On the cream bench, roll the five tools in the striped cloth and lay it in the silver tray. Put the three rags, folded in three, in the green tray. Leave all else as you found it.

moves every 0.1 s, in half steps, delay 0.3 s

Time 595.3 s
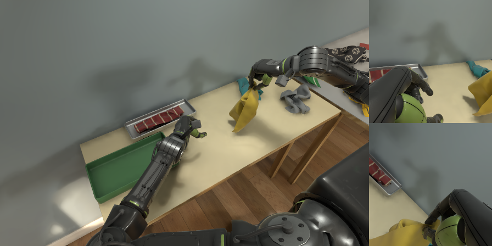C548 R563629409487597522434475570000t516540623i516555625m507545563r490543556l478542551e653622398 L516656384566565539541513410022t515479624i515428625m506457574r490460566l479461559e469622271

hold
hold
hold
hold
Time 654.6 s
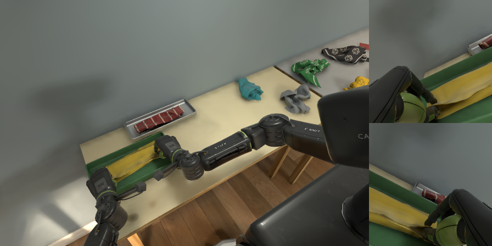C548 R473680372459585532458451576000t513539625i516554625m507543567r490542559l478540554e575639365 L434679345484585549556549434000t515464625i517448626m506457567r490458559l479460554e450636229

Rt500494501l500500501
Lt499507501
Rt499493501 Lt499508501
Rt499493501
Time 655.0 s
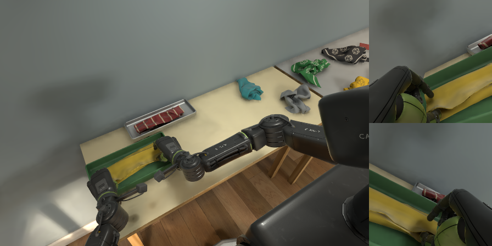C548 R474680371459585532458451576011t516530624i515568626m507544574r490540565l479539559e575639365 L434679344484585550556549434011t516471623i515432625m506457574r490460565l479461559e450636229

R503500499t499492501 L503504497t499508502
R506498495 L507500492t499509502
R507496490t499492502 L510498488t498509502
R511490485 L511492485
R512484483 L512486481
R512474483t499497500 L512474481
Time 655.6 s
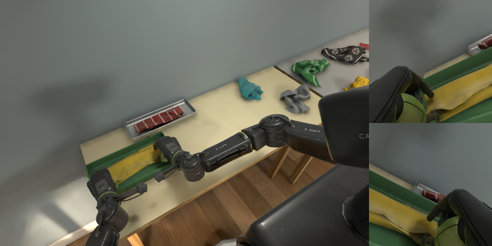C548 R474680371459585532458451576014t515527624i515567626m507544574r490540566l478539560e575639365 L435679344484585550556549434013t515472624i515432625m506457574r490460566l479461560e450635228

R511462485t500503500 L511462485
R511456487t501505499e495482509 L511456487t501497499
R509456490t501500499i500505500e494478511 L508456488t501499499i500495500
R509460492 L507460492
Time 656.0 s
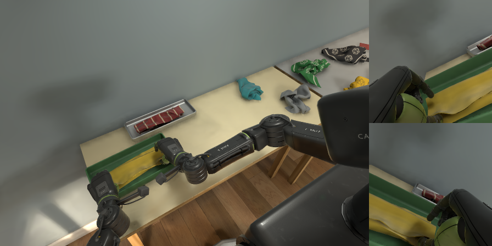C548 R476677367459585532458451576020t514521625i515567626m507544574r490540566l479539560e576639366 L437676340484585549556549434020t514480625i515432625m506457574r490460566l479461560e449632225

R508466494501500498500 L506466494
R510472495 L508472496501500498500
R513472498499500497500 L508474496499500496500
R518472502497500495500 L509474499499502496500
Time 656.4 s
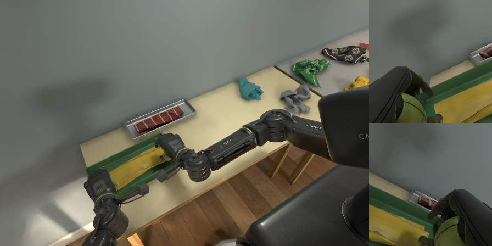C548 R477668365459585532458451576020t515522624i516571626m507544574r490540566l479539560e576635368 L438667338484585550556549434021t515479625i515429625m506456574r490460566l479461560e447626223

R522474505497502495500 L513474500500504494500
R525474508498502493500 L513476500499504491500
R531476510497502491500e512480516 L512478502499504491500
R534476513495502490500e517478520 L515478505499504489500
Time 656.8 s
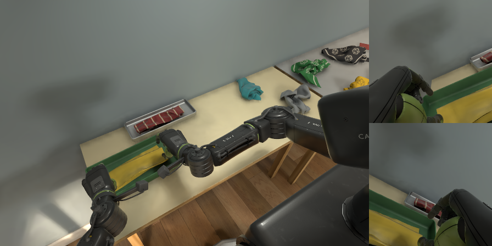C548 R479663364461586532457452576022t515521624i515572626m507544574r490540566l479539560e577633370 L439662337485586549557548433022t515479624i515428625m506456574r490460566l479461560e446622222

R537478516495502490500e519482519 L517480505500504487500
R540480519495502488500e524482518 L517482505500504487500
R543482522494502486500 L517484507498506485500
R545484523494502486500 L518486510499508483500
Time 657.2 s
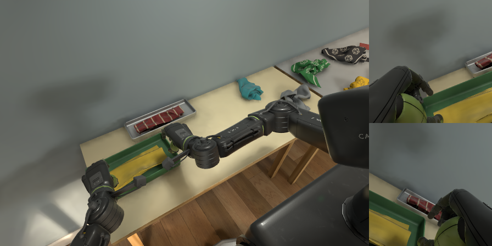C548 R485658366466589530455456578022t515521624i515572626m507544574r490540566l479539560e580629373 L442658337493587549558544431022t515479624i515428625m506456574r490460566l479461560e445618222

R547488525494502486500 L520488510499506483500
R543490522493502487500 L518490508498506485500
R538492520493502487500 L515494507498506487500
R529494515497502491500 L511496506499504489500
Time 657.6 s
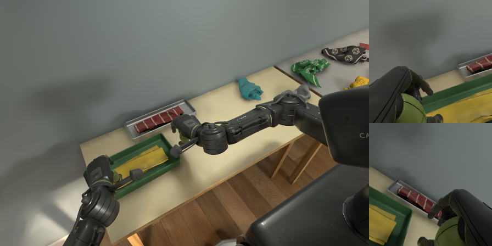C548 R495654372477594527453465581022t515521624i515572626m507544574r490540566l479539560e585626377 L446654339506587548560536428022t515479624i515428625m506456574r490460566l479461560e444617223

R522496511498500493500e512486508 L509496505500502494500
hold
R506496502 L504498499
L503498499500500500500
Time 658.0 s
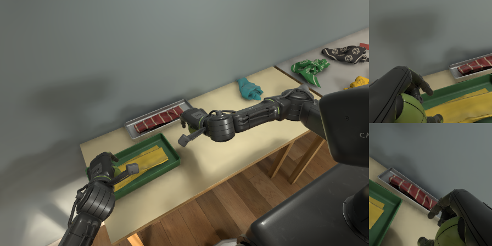C548 R503653376485596523451472583022t515521624i515572626m507544574r490540566l479539560e591624379 L449653341516587547560529426022t515479624i515428625m506456574r490460566l479461560e444616224

hold
hold
R515498507 L506496502501502498500
R529496515500502500500 L510496503
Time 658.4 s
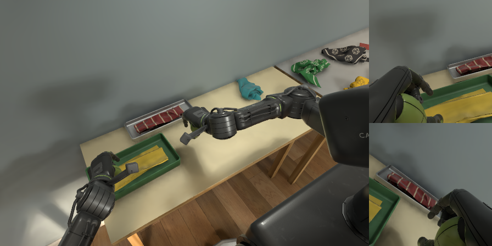C548 R505652377487597523450474583022t515521624i515572626m507544574r490540566l479539560e592622380 L450653341518586547560528425022t515479624i515428625m506456574r490460566l479461560e444617225

R545494525 L513494506501502498500
R557492533497502501500 L517494507499502496500
R571492541497502501500 L520494510499504496500
R584490547498502499500e594482509 L523494514500506494500
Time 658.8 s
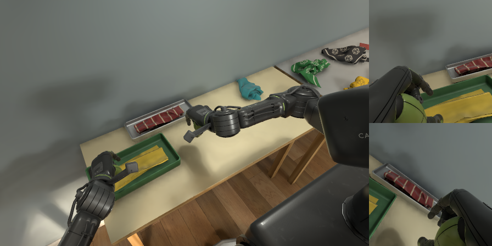C548 R509652379487597523451474583022t515521624i515572626m507544574r490540566l479539560e595622381 L451653342520586547560527425022t515479624i515428625m506456574r490460566l479461560e444617225

R589490549498504499500e602480503 L525494514500506494500
R589490549498504499500e600480494 L527494515500504494500
R589492551498502499500e601480486 L529494515500504492500
R587492550496502499500e598476481 L531494516500506492500
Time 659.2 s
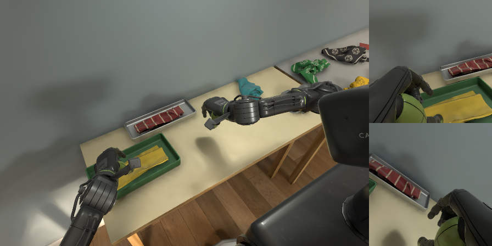C548 R522651387488597521452475584022t515521624i515572626m507544574r490540566l479539560e612621383 L455652344524585546559525423022t515479624i515428625m506456574r490460566l479461560e443619227

R587494549496504499500e598474474 L531496516500506492500
R587494549e592476466 L532496518502506492500
R587496549498502499500e590472461 L532496518502506492500
R587496550496504501500 L534498519500506492500
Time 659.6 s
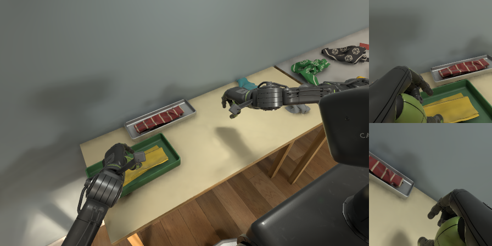C548 R544649400489597519454478586022t515521624i515572626m507544574r490540566l479539560e635616380 L462651348532583545557521420022t515479624i515428625m506456574r490460566l479461560e443623232

R587496550 L534498519500506492500
R587498549498504499500 L536498520500508492500
R588498547498504499500 L540500521501508490500
R588498547498504499500 L541500523502508488500e502516532
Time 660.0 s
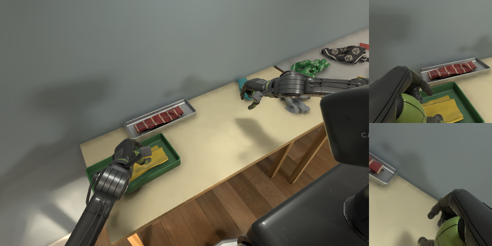C548 R563649412489598517456479588022t515521624i515572626m507544574r490540566l479539560e654610372 L469651353539581544554518418022t515479624i515428625m506456574r490460566l479461560e444627237

R589498545498504499500 L542500526502510488500
R589500545496504499500 L544500526501510490500
R589500543496504499500 L546500527501508490500
R589500543498504499500 L546502527502508488500
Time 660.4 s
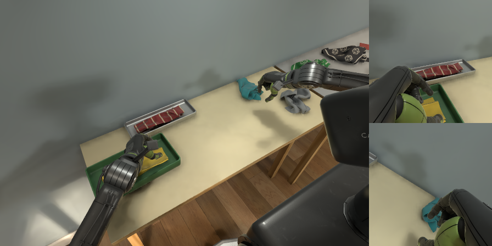C548 R582649422490598516459481589022t515521624i515572626m507544574r490540566l479539560e667604362 L478651358548577542550515415022t515479624i515428625m506456574r490460566l479461560e444631243

R587500542498502499500 L547502525502508488500
R588500540496502499500 L545502525504508489500
R589500538496502499500 L543502524504506489500
R590500539496502499500 L541502523503504490500
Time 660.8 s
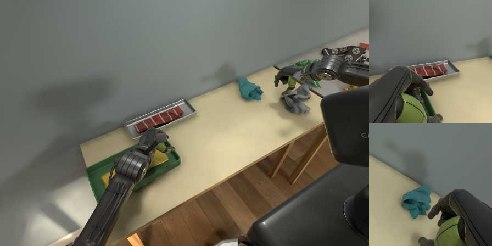C548 R602650433491599514461484591022t515521624i515572626m507544574r490540566l479539560e674600355 L488652364557572539545511412022t515479624i515428625m506456574r490460566l479461560e446636252

R589502538497500497500 L540502521505502491500
R587504536497500497500 L536502518507500492500
R577504528497500497500 L531504516504500493500
R562504522497500497500 L526504512504500495500
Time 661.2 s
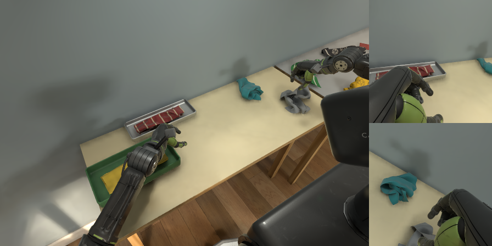C548 R623650442493599511462487592022t515521624i515572626m507544574r490540566l479539560e676598351 L498652370564567538542510410022t515479624i515428625m506456574r490460566l479461560e450641259

R548504515 L518502508
R533502508499500497500 L511500506503498499500
R518500503 L506498502
L501498498501500498500
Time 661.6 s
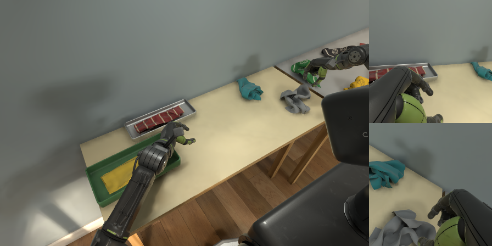C548 R639652449495600508462490592022t515521624i515572626m507544574r490540566l479539560e676598351 L505653374568562540543511410022t515479624i515428625m506456574r490460566l479461560e454646264

R499496497500500500500
hold
hold
hold
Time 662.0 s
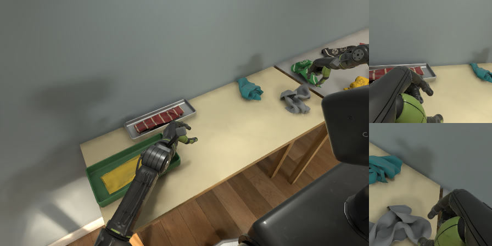C548 R643653450496600507462491592022t515521624i515572626m507544574r490540566l479539560e676599352 L506653375568561540543511410022t515479624i515428625m506456574r490460566l479461560e456647265

R497496497
R495496496 L497498497
hold
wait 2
R499498504500498500500
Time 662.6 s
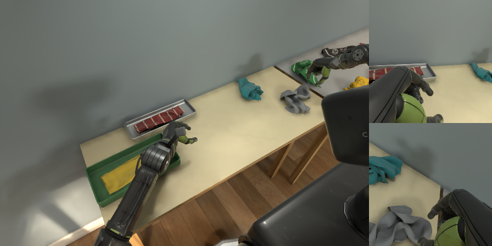C548 R642653450495600507462492592022t515521624i515572626m507544574r490540566l479539560e676599352 L506653375568561540543511410022t515479624i515428625m506456574r490460566l479461560e455647265

R498500512
R496502520498498499500
R495504523497496497500
R495510528
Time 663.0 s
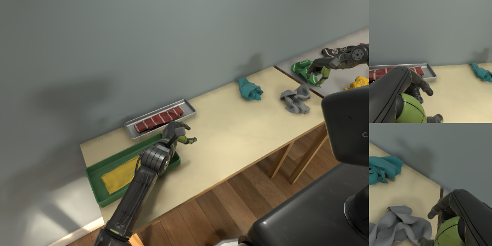C548 R642653450495600507462492592022t515521624i515572626m507544574r490540566l479539560e675599353 L506653375568561540543511410022t515479624i515428625m506456574r490460566l479461560e455647264

R495516530499496497500e471514531
R496518526e474508530 L499498496
R495520522500498500500
R497524516
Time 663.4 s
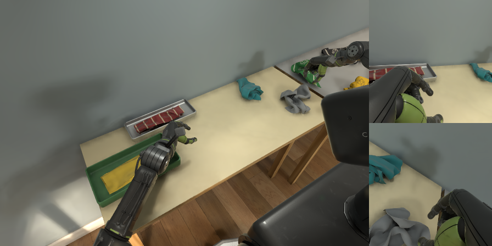C548 R641655456497600505460494591022t515521624i515572626m507544574r490540566l479539560e671602358 L506653375568561540543511410022t515479624i515428625m506456574r490460566l479461560e455647265

R497530510t500504500i500496500
R498534506t500505499i500495499m500500499r500500499
R497534503t500503500i500497500m499500500r500501500
R500528500t500503499i500496499r500500499
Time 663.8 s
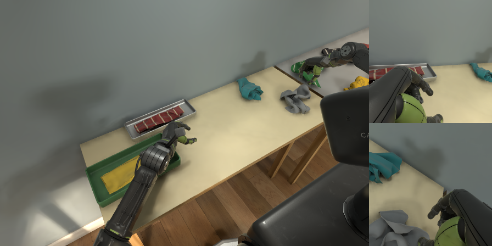C548 R640659461497600504458495591022t515521624i515572626m507544574r490540566l479539560e665605364 L506654375568561540543511410022t515479624i515428625m506456574r490460566l479461560e455647264

R499522497t500500501i499500500r500500501
R499516497t500502500i500497499m500500499r500500499
R499510497t500498500i500501500m501500500r500500501
R501504498t500499500
